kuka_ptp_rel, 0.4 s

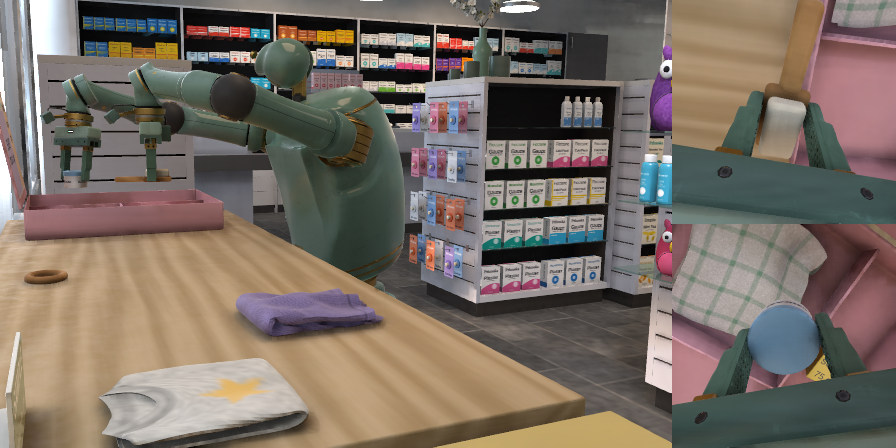R joints 119 20 -85 55 131 -114 32, 703 -153 129, 11 11 -99, 67 -74 -1, 55. L joints 127 20 -90 89 146 -118 101, 550 61 142, 0 0 -100, -14 -99 0, 37. Torso joints 145. Base. Camera 796 1639 267, -41 -90 -15, -91 41 1

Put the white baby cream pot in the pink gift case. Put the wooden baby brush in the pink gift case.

R: GRIP(39.9)
L: GRIP(19.7)
SET_base({forward -0.8, left -77.9, turn_left 0.00})
